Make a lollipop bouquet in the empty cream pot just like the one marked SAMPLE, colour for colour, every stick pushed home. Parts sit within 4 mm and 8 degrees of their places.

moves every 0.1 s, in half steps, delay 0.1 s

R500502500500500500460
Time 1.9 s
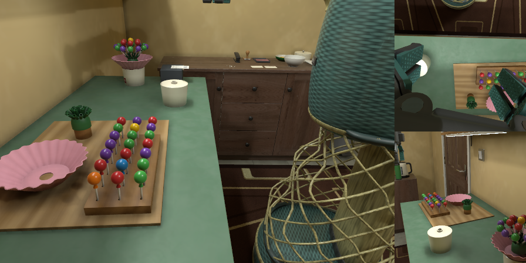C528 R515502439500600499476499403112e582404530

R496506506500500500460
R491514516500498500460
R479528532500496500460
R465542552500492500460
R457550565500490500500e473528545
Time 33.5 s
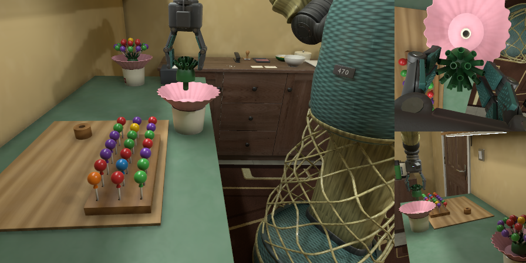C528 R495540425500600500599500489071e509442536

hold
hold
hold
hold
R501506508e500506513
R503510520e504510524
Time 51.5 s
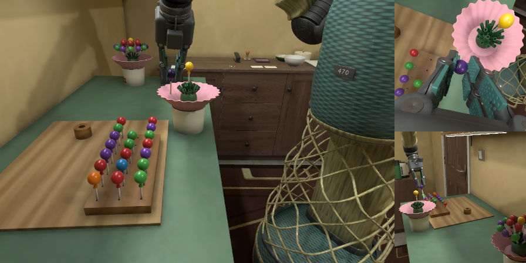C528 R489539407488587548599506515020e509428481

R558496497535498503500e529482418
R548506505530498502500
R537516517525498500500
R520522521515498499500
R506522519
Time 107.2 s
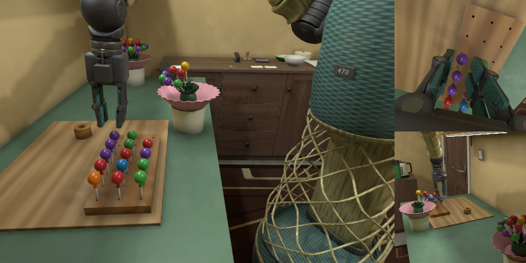C528 R451564385494600495600507506029e494447483

R504508499
hold
hold
hold
hold
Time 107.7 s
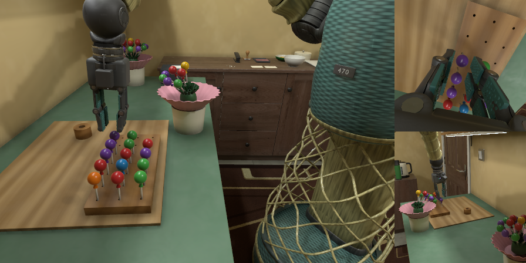C528 R452565385493600494600507506029e494448483

R502510499
R501518502
R501526502
R500526500
R500524500
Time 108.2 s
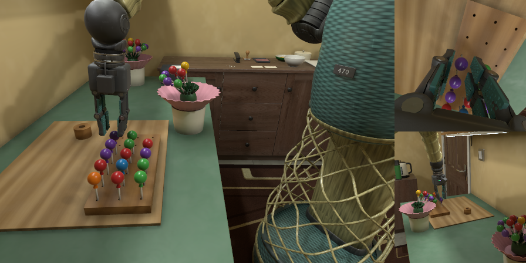C528 R452570385493600494600507506029e493449482

R500518500
R502510499
R502504499
hold
R500502500500500500482
hold
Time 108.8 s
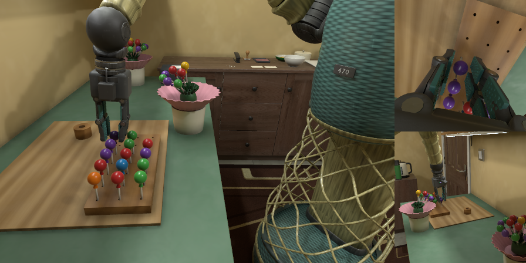C528 R452572385493600494600507506029e493450481

hold
hold
R502494499
R502482499
R503464503e508484518
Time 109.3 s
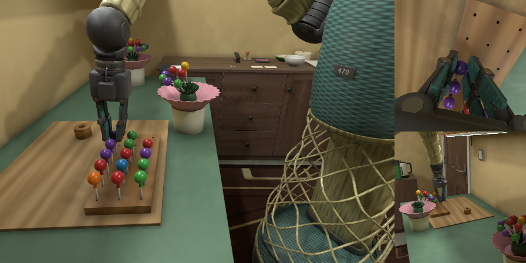C528 R452571385493600494600507506019e493449482

R506446504502500499500e514474523
R522438509511498501500e526458508
R543442515522498501500
R561448517530498502500
R570456520534498501500
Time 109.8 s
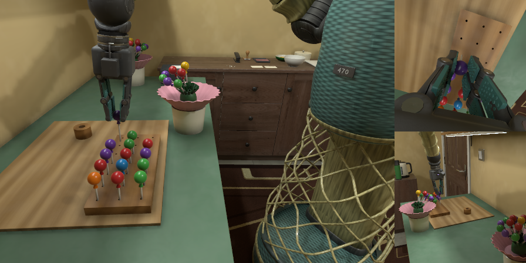C528 R458556388492600504599507508019e501438481

R571462522535498503500e550446454
R571464522537498502500e549452452
R572464524536496500500
R573462522536496500500
R573462522537498502500
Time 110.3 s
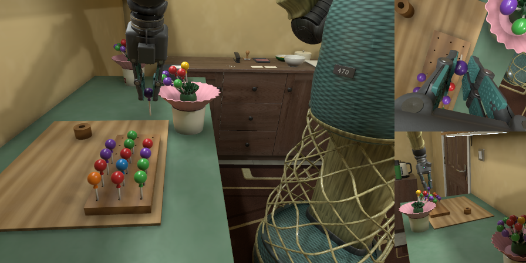C528 R477545394490593534599506513019e514425468

R573464522537498502500e552464448
R572468524537498502500e550470454
R567474530534498501500e548472456
R558492539530498500500e538480468
R538516548522500501500e519490483
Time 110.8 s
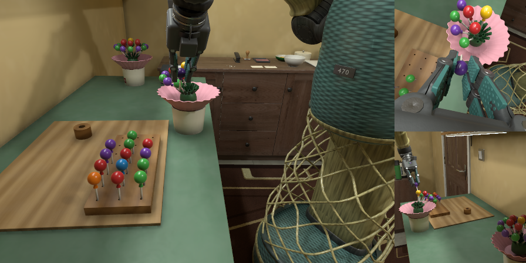C528 R496536402486578561598504517019e527417456

R519532549515500501500e504498494
R503530535
R500520519
hold
hold
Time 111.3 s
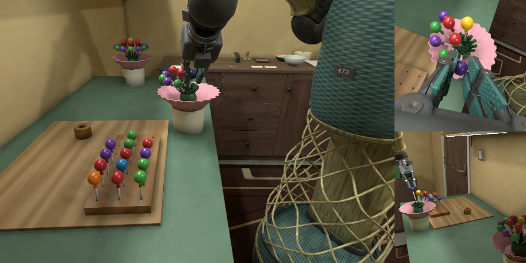C528 R500542411486572568598503518019e526418455

R500502500
hold
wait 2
R499506503
R498508507
R499508509
